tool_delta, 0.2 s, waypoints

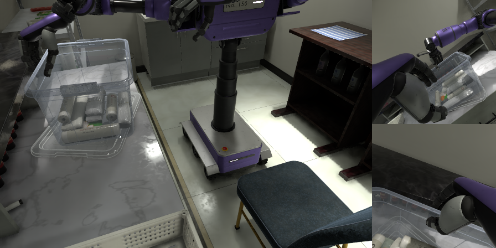R -615 441 981, -5 95 -31, -98 -11 -17, 4, tips 26 67 217, 37 103 219, 7 92 218, -22 94 213, -47 110 191. L -12 341 1159, -49 87 -11, 85 50 18, 90, tips 27 -24 217, 37 -140 219, 7 -140 219, -22 -141 213, -48 -145 191. Camera 1565, -2 60 80, 100 3 0

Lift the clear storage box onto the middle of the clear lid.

R500504502497500500496t503525491i499485495m500497498l501498500 L500500499500500500501t500500500i500499500m500499500r500500500l500500500
